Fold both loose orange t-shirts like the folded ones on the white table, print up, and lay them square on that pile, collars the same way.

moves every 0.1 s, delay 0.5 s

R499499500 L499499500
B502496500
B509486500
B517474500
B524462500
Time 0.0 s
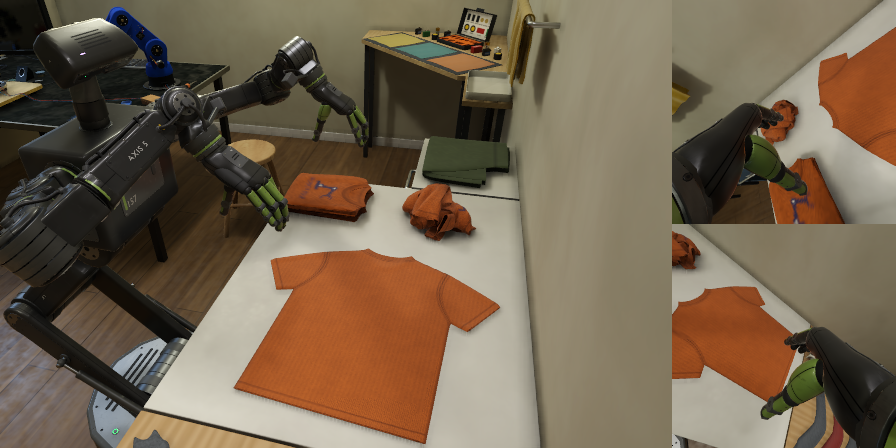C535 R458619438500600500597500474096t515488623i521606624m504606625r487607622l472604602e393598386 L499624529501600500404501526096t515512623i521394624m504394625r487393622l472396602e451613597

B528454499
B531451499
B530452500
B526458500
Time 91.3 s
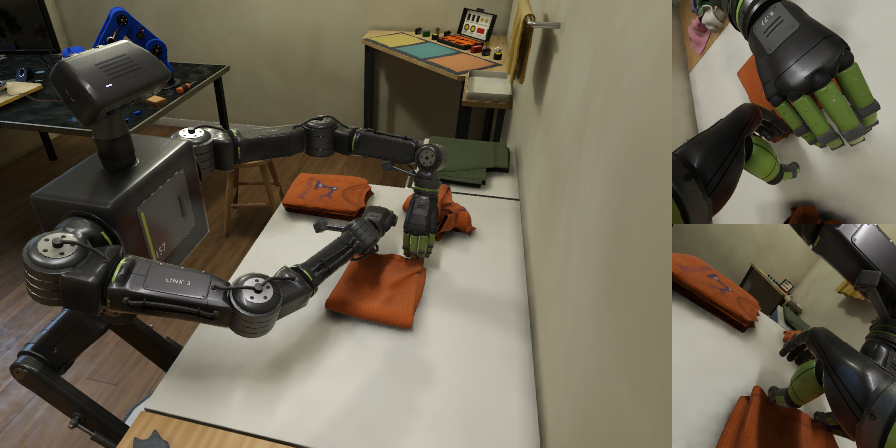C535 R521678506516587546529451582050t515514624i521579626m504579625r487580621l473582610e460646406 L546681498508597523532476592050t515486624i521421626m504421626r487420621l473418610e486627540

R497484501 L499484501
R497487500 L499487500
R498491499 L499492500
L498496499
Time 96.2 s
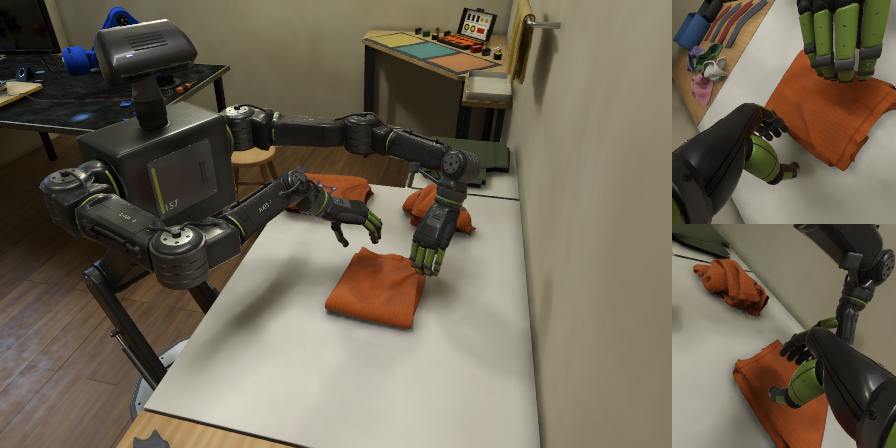C535 R509666483523597505596477513050t515514624i521579626m504579625r487580621l473582610e430625414 L549670467511598514563482575050t515486624i521421626m504421626r487420621l473418610e513622532

R490500484502518504500e501493501 L490500483500498502500
R490500485502517504500e501493500 L489500484500499503500
R490500484501517504500e502495501 L489499483500499503500
R491502483501518505500e502498502 L490501484501498503500
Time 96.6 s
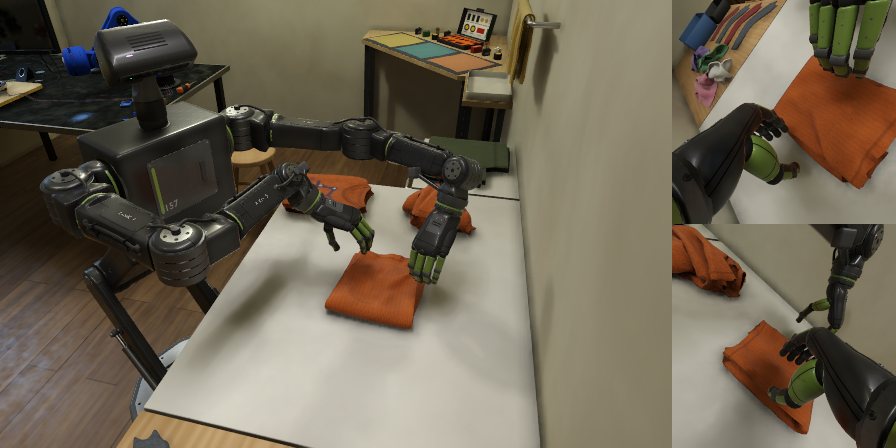C535 R503666476516599499597484483050t515514624i521579626m504579625r487580621l473582610e430624414 L546670459506599515562485577050t515486624i521421626m504421626r487420621l473418610e511623522

R492502484501518504500e503501503 L490501486501498503500
R493502486501518504500e503502504 L490500488500498503500
R493502487501518504500e503502504 L490500490500499502500
R494501487502517503500e503500503 L491500491
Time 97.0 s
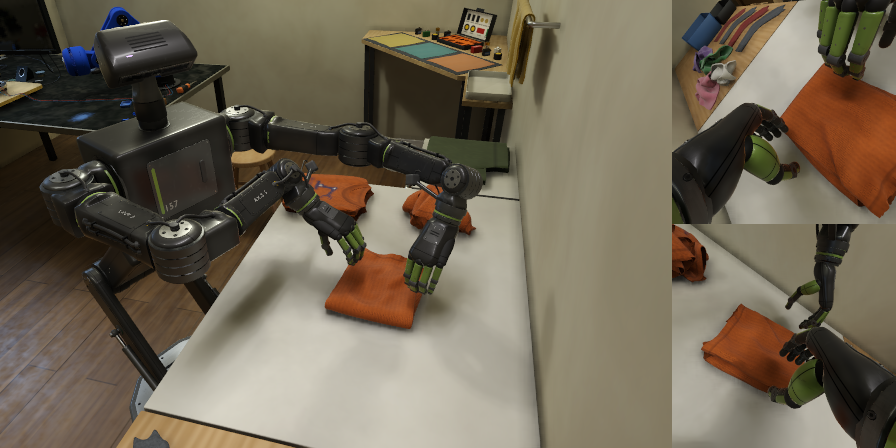C535 R499667469510600499590491458050t515514624i521579626m504579625r487580621l473582610e430621414 L542670452502599515561487578050t515486624i521421626m504421626r487420621l473418610e509623515

R495501487503517502500e501494501 L491501492e497501493
R497502487503517500500e499492499 L491501492
R497504488503516499500e500498500 L491502493
R497504488503516499500 L491502493500499500500
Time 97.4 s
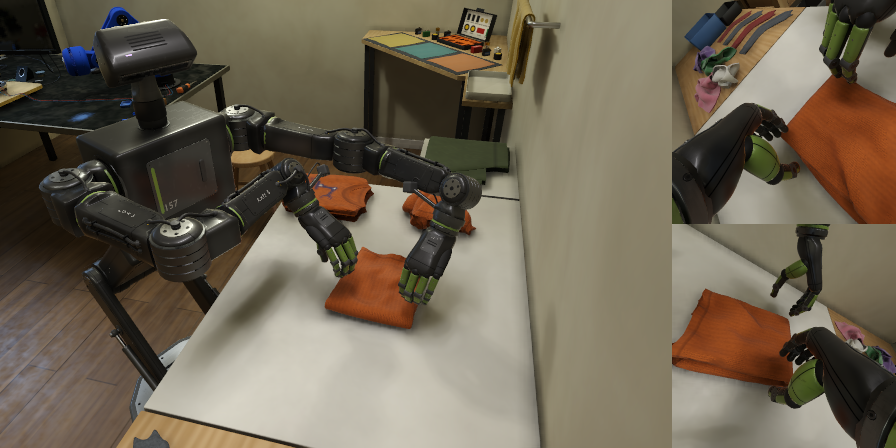C535 R496668462503600499576497435050t515514624i521579626m504579625r487580621l473582610e431622416 L538671446497599516559489580050t515486624i521421626m504421626r487420621l473418610e506623509

R498504488503515498500 L492502493
R499506488503515498500 L491504494
R500506489504516498500 L491504495
R501506489504516498500e501499501 L492504496
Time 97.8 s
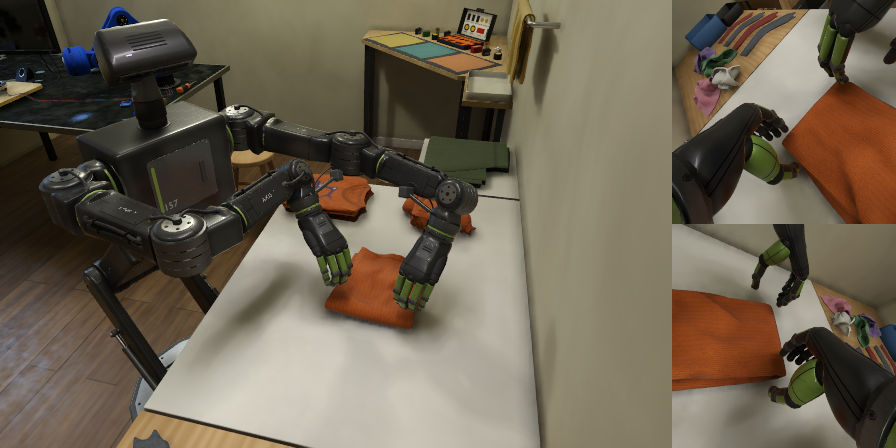C535 R494669458502600503560501420050t515514624i521579626m504579625r487580621l473582610e431620416 L535672442496599516560489580050t515486624i521421626m504421626r487420621l473418610e505624507

R502506490503515499500e502493502 L492504497
R502505491503514499500 L492504498
R501505493503512498500 L494504499
R501504495502509499500 L495502499
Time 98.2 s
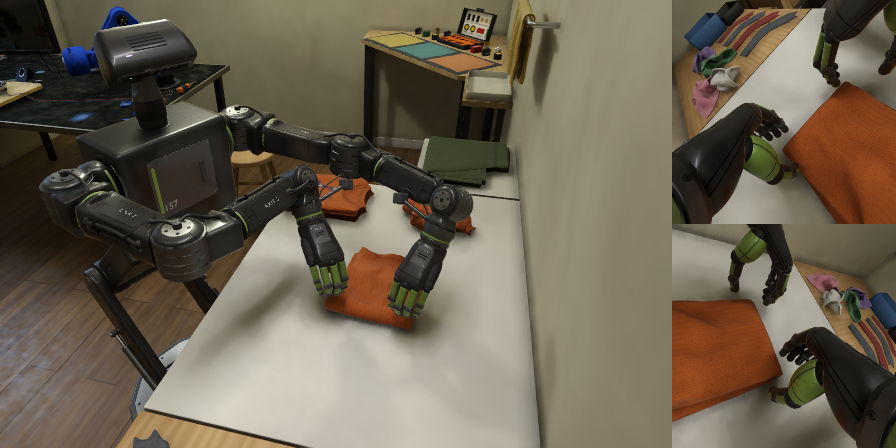C535 R494672453505600507540504408050t515514624i521579626m504579625r487580621l473582610e431623415 L532674439496599516559489580050t515486624i521421626m504421626r487420621l473418610e505625507

R501502496501506499500 L495501499
hold
R498500500500501500500
R498499500
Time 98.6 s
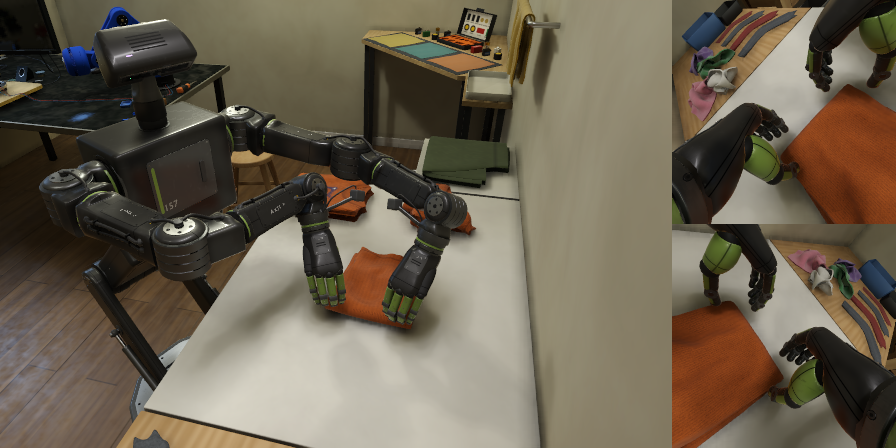C535 R495675449509599510518509402050t515514624i521579626m504579625r487580621l473582610e431622416 L530676438496599516559489580050t515486624i521421626m504421626r487420621l473418610e505627508

hold
hold
R500501500 L499501501
R501503500 L500503501
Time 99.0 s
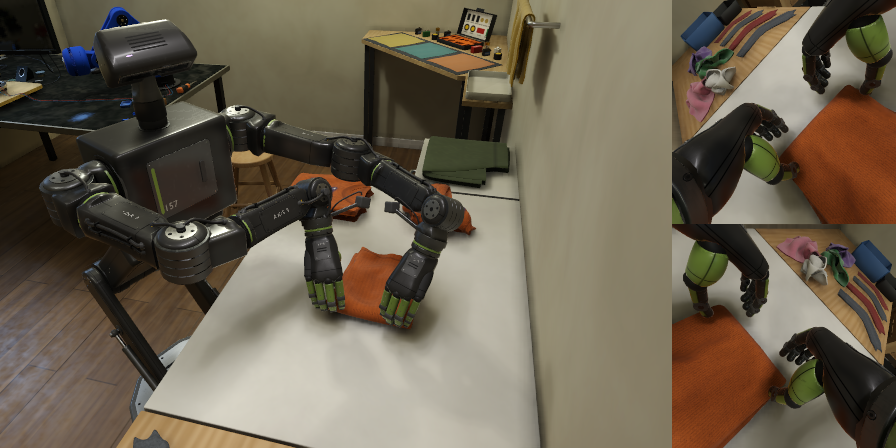C535 R496676447511599511509511401050t515514624i521579626m504579625r487580621l473582610e431624416 L528677437496599516559489580050t515486624i521421626m504421626r487420621l473418610e505627508

R502506501 L501505502
R503507501 L501507503
R503508500 L500508503
R502509500 L500509502
R500510500 L499509501
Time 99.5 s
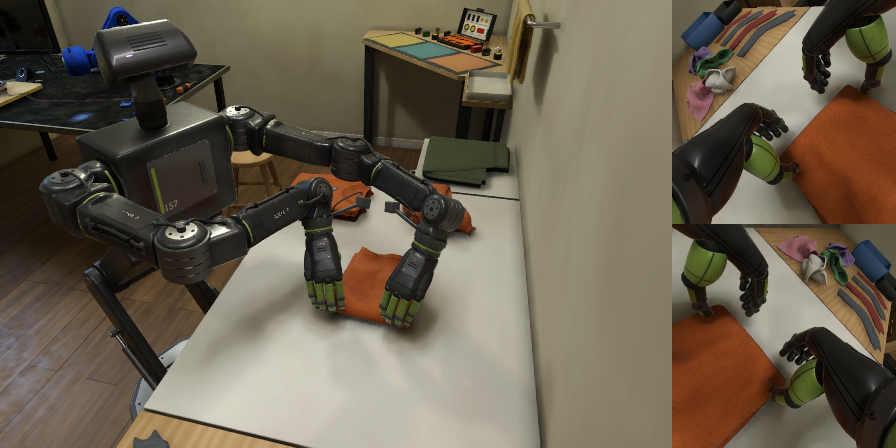C535 R496677447511599511508510401050t515514624i521579626m504579625r487580621l473582610e432625417 L529678437496599516559490580050t515486624i521421626m504421626r487420621l473418610e505628508

R499509500 L498509500
R498507499 L498508500
R498506500 L498506500
R499505500 L498504500
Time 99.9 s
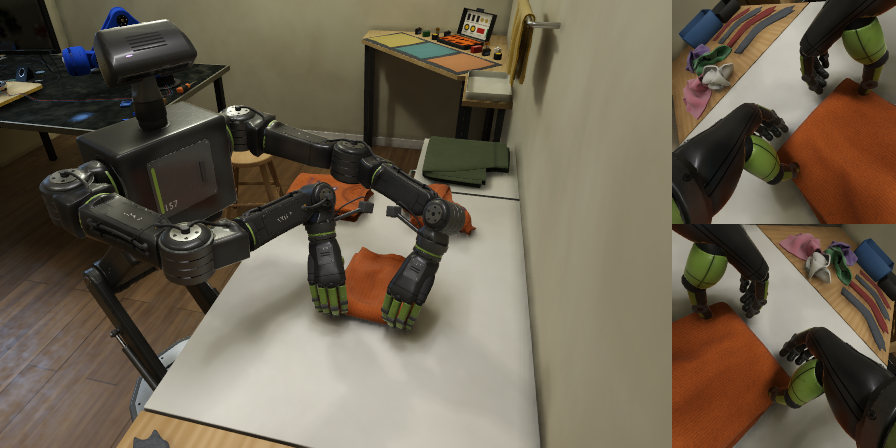C535 R498680447511599511508510401050t515514624i521579626m504579625r487580621l473582610e432627418 L530681438496599516559490580050t515486624i521421626m504421626r487420621l473418610e505630508

R499504500 L499503501
hold
Lt500499501
Rt500501500
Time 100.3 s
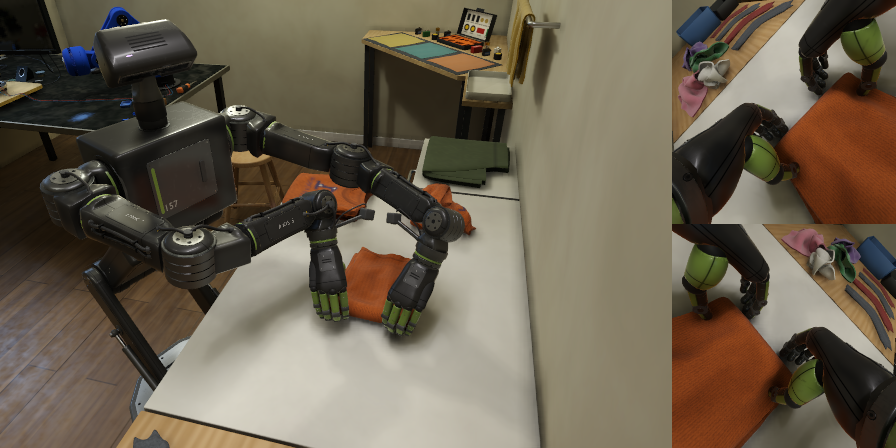C535 R498684447511599512509511401050t515514624i521579626m504579625r487580621l473582610e432629418 L530685438496599516559490580050t515486624i521421626m504421626r487420621l473418610e505631508

hold
hold
hold
R499500500 L498501500
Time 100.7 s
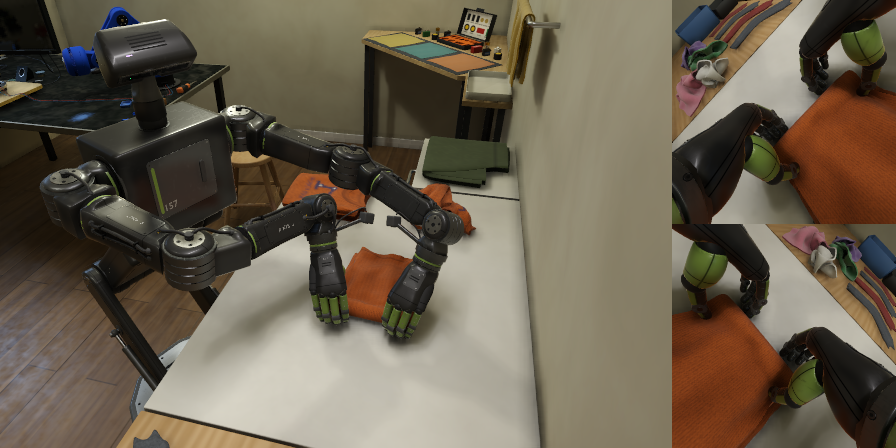C535 R498686447511599511508511401050t515514624i521579626m504579625r487580621l473582610e432630419 L530687438496599516559490580050t515486625i521421626m504421626r487420621l473418610e504632507

R499501500t500501500i500499499r500495500l500496500 L498501501t500499499i500501499r500505500l500504500
R499501501t500507500i500496500m500498500r500494500l500494500 L499501502t500493499i500504499m500502499r500507500l500506500
R499501502t501515498i499492499m500496499 L500501503t501485498i500508499m500504499
R499501503t502524495i499488498m500493499r500497500l500497500 L500501504t502477496i500512499m500507499l500503500
R499501504t502524494i500487498m500491499r500496500l500496500 L499500503t502469491i500516497m500509498r500503500l500503500
R499500503t502525492i500486497m500490499r500495500l500495500 L499500503t502474491i499514496m500510498r500505500l500505500
R499499502i500488497m500491498r500494500l500494500 L499500503t501484495i499510498m500509499r500507500l500507500
R499499503t500509498i500491498m500493499r500493500l500493500 L500499503t500495499i500506499r500507500l500507500
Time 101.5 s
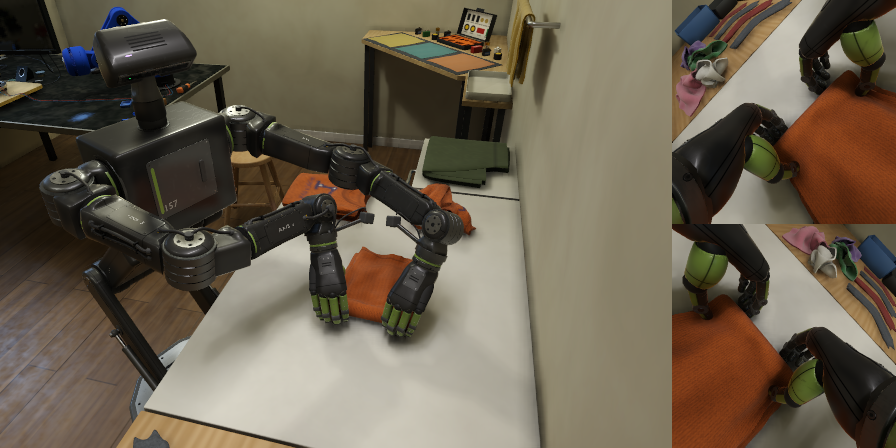C535 R498686447511599511508510401046t515517624i521577625m504579625r487575621l472577610e432630419 L530687439496599516559489580046t515483624i521423625m504422625r487425621l473423610e505632508

R499499504t500503500i500493499r500494500l500494500 L500499503i500507499m500505500r500506500l500506500
R499499503t500502500m500497500r500495500l500495500 L500499504t500497500i500507499r500505500l500505500
R499499503t500504499i499492498m500496500r500496500l500496500e501498502 L500500504i500507499m500504500r500504500
R499499503e502498503 L500500504t500494498i500508498r500503500l500503500
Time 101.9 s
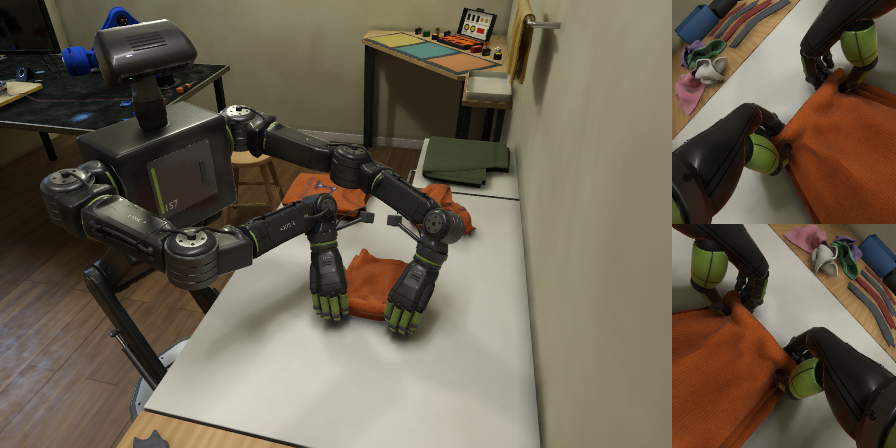C535 R499687449511599511508511401008t517543619i521564623m504568624r487570621l472572610e433630420 L531687440496599516559489580008t517457618i521437623m504432623r487430621l473428610e505632509

R499499503t500507498i499491498m501496500r500498500l500498500e501499502 L500500503t500490496i500510497m501505499r500503500
R499500504t501515494i500487496m501494498r500498500e501500502 L500500503t501484493i499513496m501506498r500503500l500502500
R499499504t501516493i500486495m500493498l500498500 L500499504t501484493i499514496m500506498
R499499503t501517493i500485495r500498500 L500500504t501484493m500507498l500502500
